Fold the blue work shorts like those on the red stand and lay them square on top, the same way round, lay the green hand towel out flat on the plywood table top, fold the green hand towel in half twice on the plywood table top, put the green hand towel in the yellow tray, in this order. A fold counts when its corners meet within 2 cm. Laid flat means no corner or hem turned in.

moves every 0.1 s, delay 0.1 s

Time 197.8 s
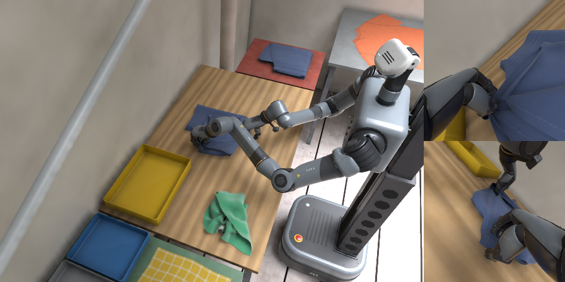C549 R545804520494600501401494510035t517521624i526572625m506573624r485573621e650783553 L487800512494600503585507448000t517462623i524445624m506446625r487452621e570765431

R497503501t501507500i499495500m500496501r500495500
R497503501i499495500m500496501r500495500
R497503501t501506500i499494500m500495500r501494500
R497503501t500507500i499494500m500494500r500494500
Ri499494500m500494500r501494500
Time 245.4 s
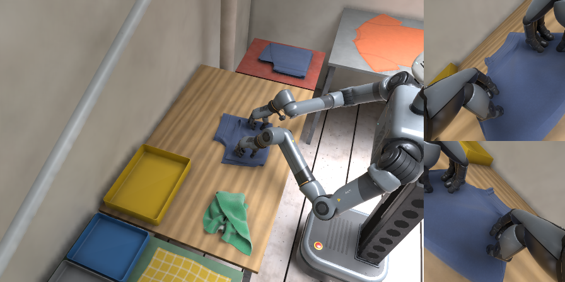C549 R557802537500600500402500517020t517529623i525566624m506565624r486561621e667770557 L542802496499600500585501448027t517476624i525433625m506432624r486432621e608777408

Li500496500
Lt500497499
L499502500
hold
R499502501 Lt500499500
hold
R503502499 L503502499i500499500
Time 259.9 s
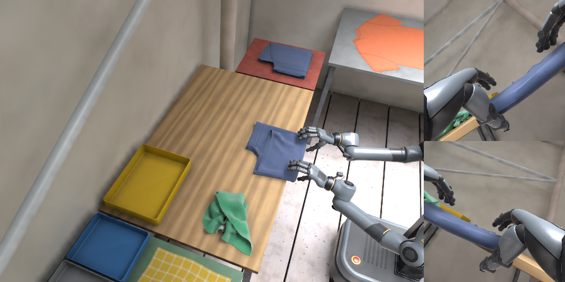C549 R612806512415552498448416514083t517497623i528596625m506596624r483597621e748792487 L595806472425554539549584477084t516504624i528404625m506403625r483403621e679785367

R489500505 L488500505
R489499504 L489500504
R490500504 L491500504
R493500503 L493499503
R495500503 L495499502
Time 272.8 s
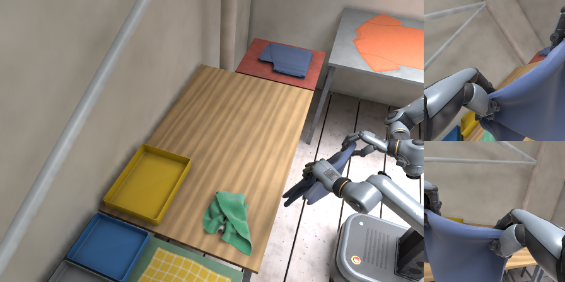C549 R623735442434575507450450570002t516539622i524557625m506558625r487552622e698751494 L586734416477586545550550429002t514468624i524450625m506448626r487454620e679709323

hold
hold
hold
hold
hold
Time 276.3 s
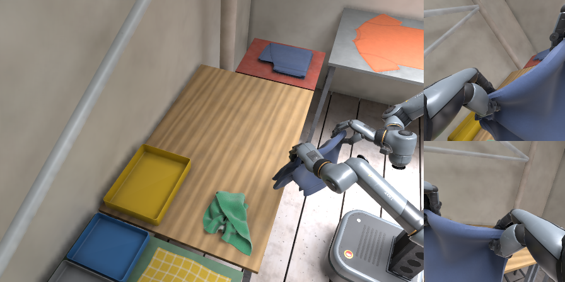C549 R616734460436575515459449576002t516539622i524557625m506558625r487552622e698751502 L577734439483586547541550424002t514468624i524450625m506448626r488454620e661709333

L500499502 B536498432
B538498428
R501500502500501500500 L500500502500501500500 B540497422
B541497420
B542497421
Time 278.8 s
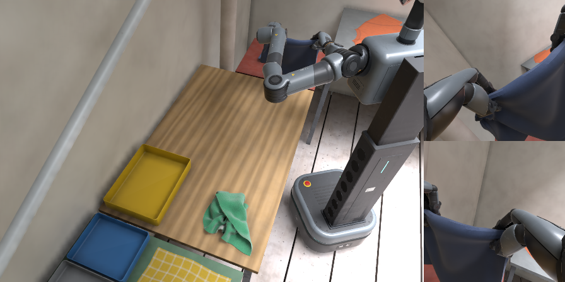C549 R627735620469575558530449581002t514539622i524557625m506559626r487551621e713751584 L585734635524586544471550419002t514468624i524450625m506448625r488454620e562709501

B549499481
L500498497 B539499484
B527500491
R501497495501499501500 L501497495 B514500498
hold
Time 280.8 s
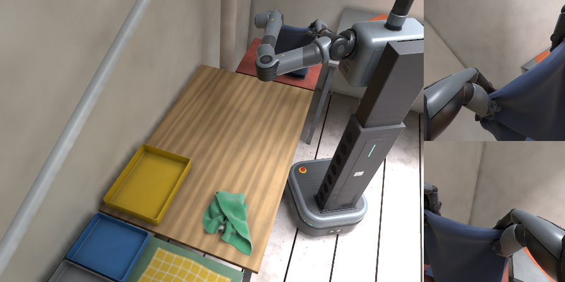C549 R629735644471575560534449579002t514539622i524557625m506559626r487551621e714751607 L588734662526586543466550420002t515468624i524450625m506448625r488454620e557710534

hold
hold
hold
hold
hold
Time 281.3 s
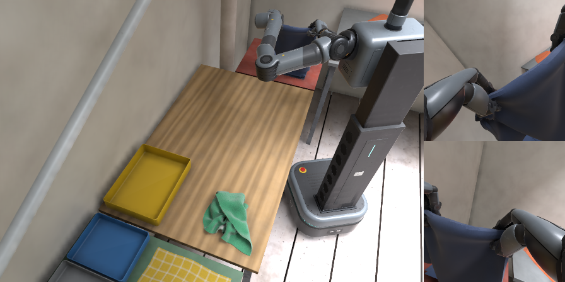C549 R629735644471575560534449579002t514539622i524557625m506559626r487551621e714751607 L588734662526586543466550420002t515468624i524450625m506448625r488454620e557710534

hold
hold
hold
hold
hold
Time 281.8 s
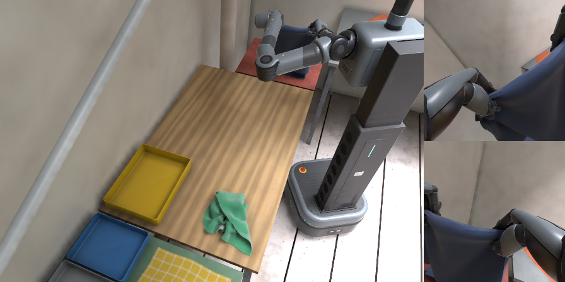C549 R629735644471575560534449579002t514539622i524557625m506559626r487551621e714751607 L588734662526586543466550420002t515468624i524450625m506448625r488454620e557710534

hold
hold
hold
hold
hold
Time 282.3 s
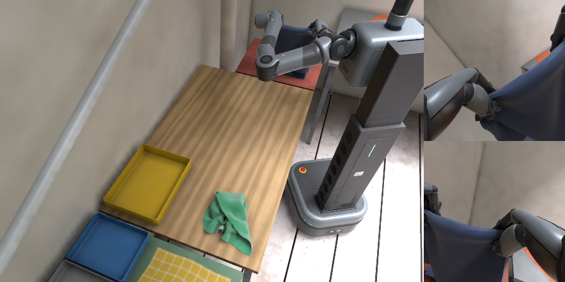C549 R629735644471575560534449579002t514539622i524557625m506559626r487551621e714751607 L588734662526586543466550420002t515468624i524450625m506448625r488454620e557710534

hold
hold
hold
hold
hold
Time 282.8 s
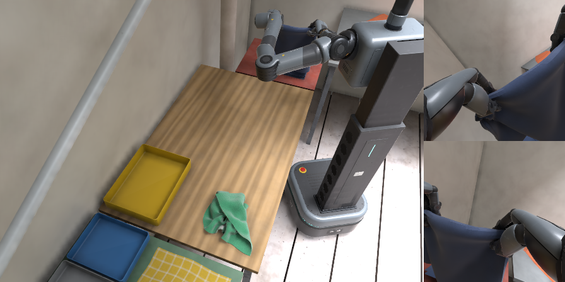C549 R629735644471575560534449579002t514539622i524557625m506559626r487551621e714751607 L588734662526586543466550420002t515468624i524450625m506448625r488454620e557710534

hold
hold
hold
hold
hold
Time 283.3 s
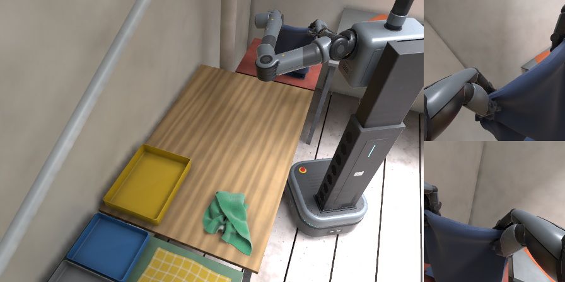C549 R629735644471575560534449579002t514539622i524557625m506559626r487551621e714751607 L588734662526586543466550420002t515468624i524450625m506448625r488454620e557710534

hold
hold
hold
hold
hold
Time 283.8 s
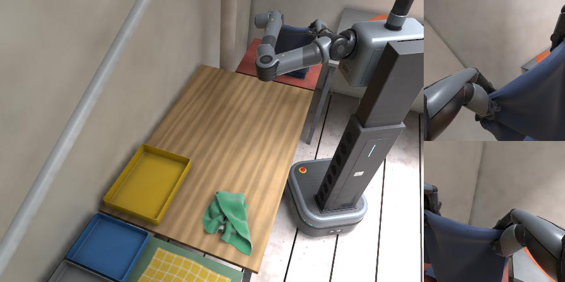C549 R629735644471575560534449579002t514539622i524557625m506559626r487551621e714751607 L588734662526586543466550420002t515468624i524450625m506448625r488454620e557710534

hold
hold
hold
hold
hold
hold
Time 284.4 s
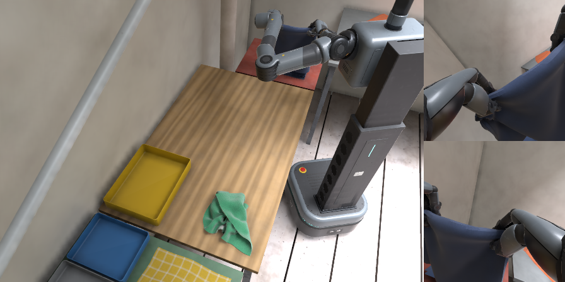C549 R629735644471575560534449579002t514539622i524557625m506559626r487551621e714751607 L588734662526586543466550420002t515468624i524450625m506448625r488454620e557710534

hold
hold
hold
hold
hold
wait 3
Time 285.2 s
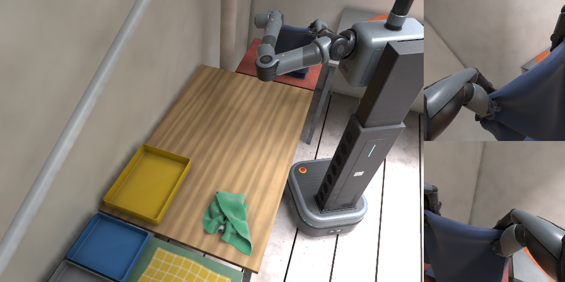C549 R629735644471575560534449579002t514539622i524557625m506559626r487551621e714751607 L588734662526586543466550420002t515468624i524450625m506448625r488454620e557710534

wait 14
R499500498 L499500498
R498500496e499496505 L498500496
R497500494500499501500e499494508 L496500493
R496500493e498495507 L495500491
R495500492499499501500e496496504 L494501490499499501500
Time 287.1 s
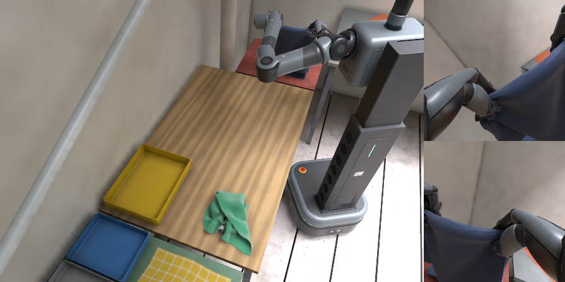C549 R628735643470574560534450580002t514539622i524557625m506559626r487551621e713750609 L587734660526586543466550420002t515468624i524450625m506448625r488454620e558711533

R494501491499499501500e496496503 L493501489
R495502490500499501500e497496504 L494502488499499500500
R495502489500498501500e497496504 L495503488
R495502489499498502500e497496503 L495504489
R495503489499499502500e497496502 L495503489499500501500
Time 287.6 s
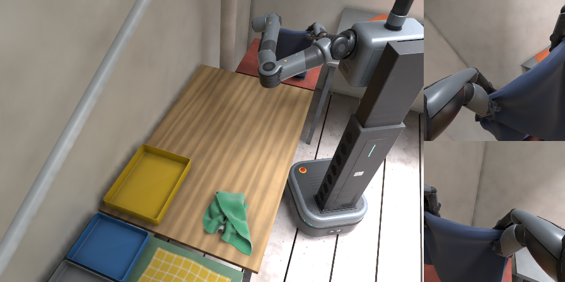C549 R625736638468574559533451581002t514539622i524557625m506559626r487551621e711748611 L583736655525587543467549419002t515468624i524450625m506448625r488454620e560713527

R496504489499499502500e497497502 L495504489
R497505489e497498501 L496505489498500501500
R497506489499499501500e497498501 L497507489
R497507490499499502500e498498501 L497507490499500501500
R498509492499499502500e500499501 L498509493498500501500
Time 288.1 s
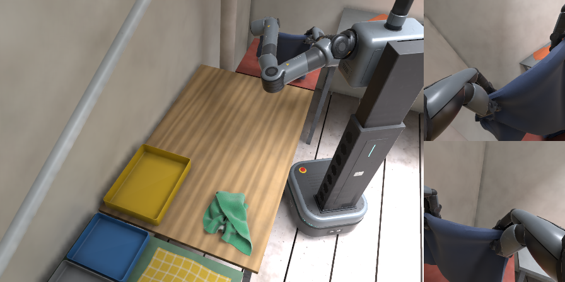C549 R622739633464574557533453582002t514539622i524557625m506559626r487551621e710746612 L581738649524588541467547418002t515468624i524450625m506448625r488454620e563715522

R499511495498499502500e502500502 L499511496497500501500
R501511500497500502500e504500503 L501512500496500501500
R502511504496500502500e506500504 L502511504496500501500
R503510507495500501500e508499505 L503509508496500502500
R504509509495500501500e508499506 L504509510496500502500
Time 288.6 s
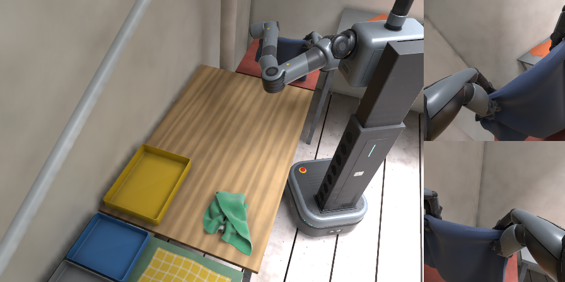C549 R621744631461575553534458584002t514539622i524557625m506559626r487551621e712746614 L580744647522591536466542416002t514468624i524450625m506448625r488454620e563714522

R504507511495500501500e508500504 L504507511496500502500
R505505512496500501500e509501502 L504505511496500502500
R505504511496500501500e509502501 L505504512496500502500
R505505511495500501500e508502501 L505505511496500502500
R504506511495500500500 L505506511495500502500
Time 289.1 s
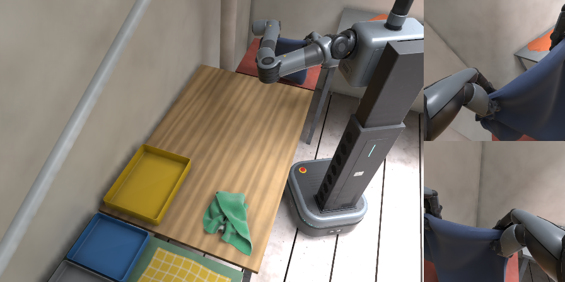C549 R624749637460579547535466587002t514539622i524557625m506559626r487551621e716746615 L582749653519594529465534413002t514468624i524450625m506448625r488454620e558707530

R504506511494499499500 L504506511495500502500
R504507511494498499500 L504506511495500502500
R504507510494498499500 L504506510495500502500
R504507510494498499500 L504506510496500503500
R504506510494498498500 L504506510496500503500
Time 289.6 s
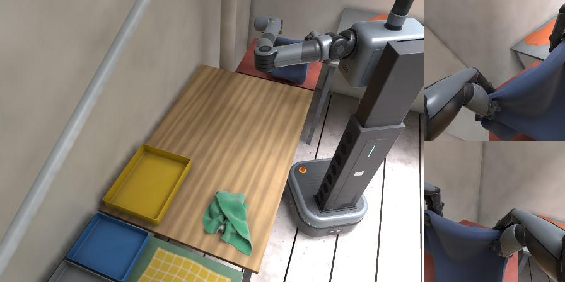C549 R626753642460584537533475591002t514539622i524557625m506559626r487551621e720748616 L584753658516597520463524410002t514468624i524450625m506448625r488454620e555701540

R504506510494498498500 L504506510495500502500e497495516
R504506510494498497500 L503506509496500502500e498498516
R503506510495498497500 L503506509496500502500
R503505508495499498500e504496503 L504505508497500502500
R503504506496499498500e503497502 L503504506498500502500
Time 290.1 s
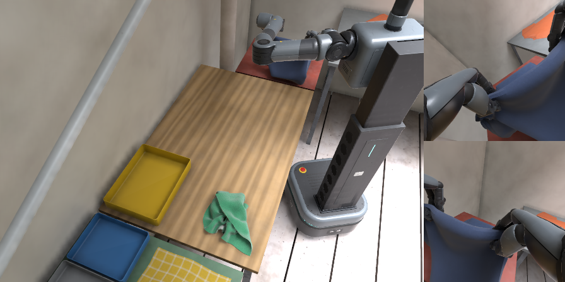C549 R628756647462589526528484595002t514539622i524557625m506559626r487551621e723748616 L586756663511599512462515409002t514468624i524450625m506448625r488454620e554700549

R502502504e502498501 L502503504498500501500
R501501502499500499500
hold
hold
hold
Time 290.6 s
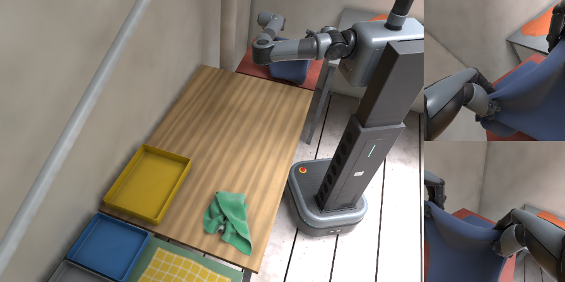C549 R629758649464591522528488595002t514539622i524557625m506559626r487551621e724747617 L587758665510599509462512408002t514468624i524450625m506448625r488454620e554703552

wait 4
R500500500
R501501502499499500500 L501500502
R502502504 L502502504499501501500
R503504506498499499500 L502504507
R504505509497499498500 L503504509498500501500
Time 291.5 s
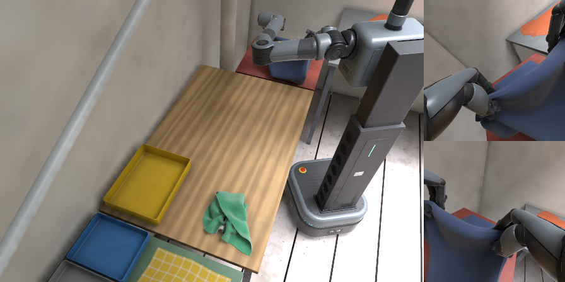C549 R629758650464591521527488596002t514539622i524557625m506559626r487551621e724748617 L587759666509599508461511408002t514468624i524450625m506448625r488454620e554704553

R504505511497498498500 L504504510
R504504512498498498500 L504504512499500501500
R504503512498498497500 L505504512499500501500
R505503512498499497500 L505502512
R505503512498499497500 L505502512499500501500
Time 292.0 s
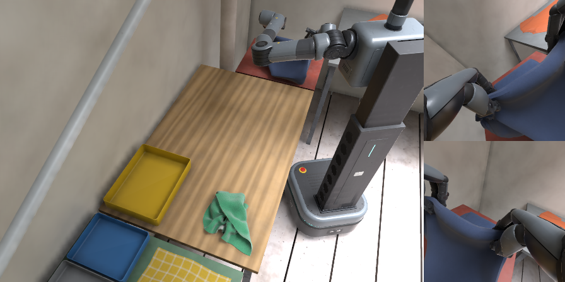C549 R631761656467593516524492597002t514539622i524557625m506559626r487551621e726747618 L590761672508600506461508408002t514468624i524450625m506448625r488454620e555709560

R504502513499498497500 L505502512
R504502513499498497500 L505503513499501500500
R505503512498498496500 L505503512499501501500
R504504512497498496500 L505503512
R504504512498498496500e502494507 L505504512499500501500
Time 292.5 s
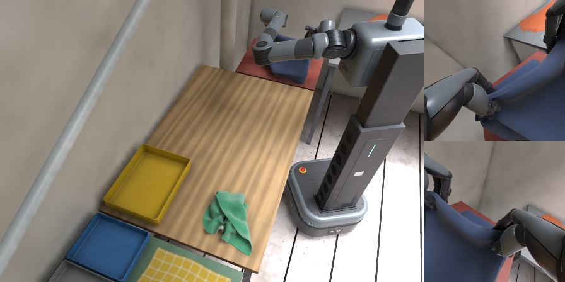C549 R633763662473596512520494598002t514539622i524557625m506559626r487550621e727745620 L592763678507600504460506409002t515468624i524450625m506448625r488454620e558714568

R504504511498498497500 L505504511499500501500m500513493
R504503510498498497500 L504503510499500501500
R503503508 L503502507499501501500
R502502505499499498500 L502502505
hold
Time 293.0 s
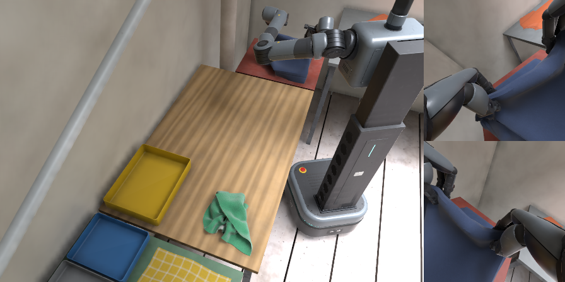C549 R635765668478597507517496598002t514539622i524557625m506559626r487550621e728743623 L594765684505600502459504409002t515468624i524450625m506448625r488454620e560717574

hold
R500499500
hold
hold
R501501502500499500500 L501500502
R502502504500499499500 L502502504
